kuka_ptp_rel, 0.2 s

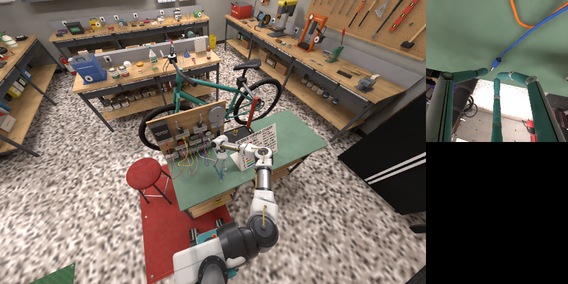R joints 77 38 -104 77 112 -89 145, 458 -244 60, -54 13 -83, -32 -95 6, 16, tips 0 -29 200, 6 3 200, -6 3 200. Torso joints 488. Base. Camera 13 -30 1167, 57 -17 -81, -30 -95 -1

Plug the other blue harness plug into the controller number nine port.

PTP_REL {A1 -0.07, A2 0.05, A3 -0.03, A4 -0.13, A5 0.05, A6 0.08, A7 0.57}
GRIP(15.2)
